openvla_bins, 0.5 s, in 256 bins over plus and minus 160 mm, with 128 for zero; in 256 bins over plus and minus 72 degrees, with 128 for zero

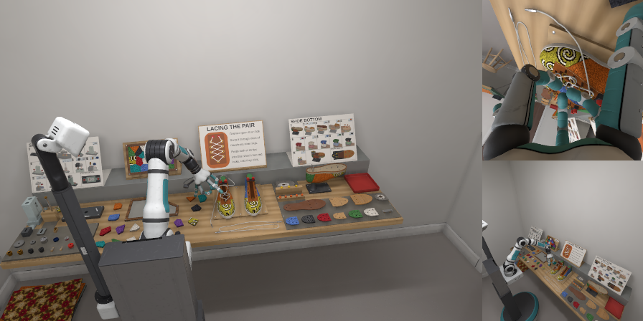R -160 170 1743, 53 76 38, 45 -63 63, 13, tips 0 -15 133, 111 -36 131, 8 12 133, -9 12 133, -113 -37 129. Base. Camera 1203, -5 -85 -53

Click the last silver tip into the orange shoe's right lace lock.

131 214 96 154 161 181 20 128 128 128 128 128 128 128 128 128 128 128 128 128 128 128 128 128 128
